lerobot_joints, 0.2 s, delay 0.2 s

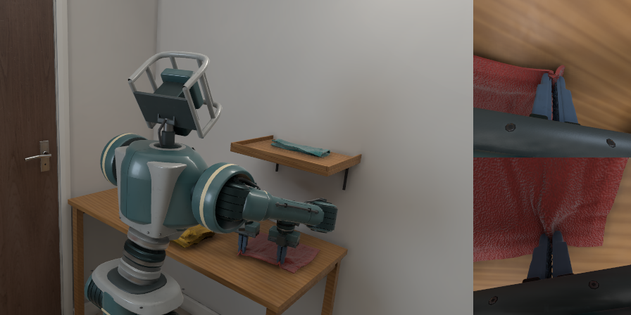R joints 75 27 -98 79 -99 73 39, 502 -127 27, -2 1 -100, 27 -96 -2, 4. L joints 74 15 -100 82 76 -76 -93, 454 26 26, -1 2 -100, -27 96 2, 4. Torso joints 408. Base. Camera -679 -835 754, 75 62 -24, 65 -76 8
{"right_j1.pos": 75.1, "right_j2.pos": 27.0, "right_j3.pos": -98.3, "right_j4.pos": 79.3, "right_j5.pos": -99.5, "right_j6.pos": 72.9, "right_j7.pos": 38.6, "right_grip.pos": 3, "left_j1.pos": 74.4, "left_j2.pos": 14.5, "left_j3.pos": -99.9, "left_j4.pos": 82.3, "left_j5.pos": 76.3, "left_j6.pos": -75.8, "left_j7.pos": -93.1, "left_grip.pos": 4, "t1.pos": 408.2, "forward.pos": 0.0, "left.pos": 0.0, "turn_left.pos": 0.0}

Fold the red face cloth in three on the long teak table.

{"right_j1.pos": 75.0, "right_j2.pos": 31.3, "right_j3.pos": -100.0, "right_j4.pos": 90.4, "right_j5.pos": -102.6, "right_j6.pos": 72.7, "right_j7.pos": 40.3, "right_grip.pos": 0, "left_j1.pos": 73.5, "left_j2.pos": 16.5, "left_j3.pos": -101.7, "left_j4.pos": 94.5, "left_j5.pos": 72.5, "left_j6.pos": -76.8, "left_j7.pos": -76.1, "left_grip.pos": 0, "t1.pos": 409.5, "forward.pos": -0.1, "left.pos": 0.0, "turn_left.pos": 0.0}
